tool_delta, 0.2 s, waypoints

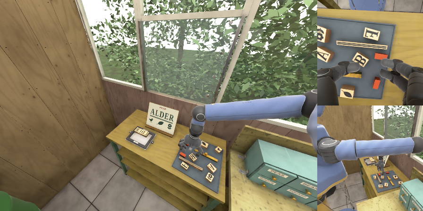R 224 735 436, 0 100 0, -87 0 49, 49, tips 0 -36 160, 15 36 161, -15 36 161. Camera 1666, 0 58 81, 100 0 0

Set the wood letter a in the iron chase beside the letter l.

R502438500500501523499t500500500i500500500m500500500
